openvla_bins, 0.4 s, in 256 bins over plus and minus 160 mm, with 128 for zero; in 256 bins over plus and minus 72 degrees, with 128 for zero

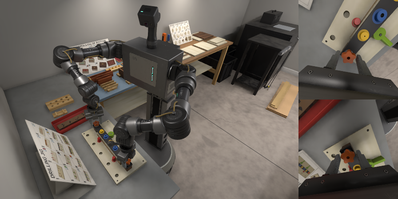R -356 159 1143, -5 77 63, 91 -23 35, 50. L -121 340 938, -4 78 63, 44 -55 71, 50. Base. Camera 948, 4 -77 -63

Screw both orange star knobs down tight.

128 128 128 132 72 82 115 129 128 128 132 64 76 115 128 128 128
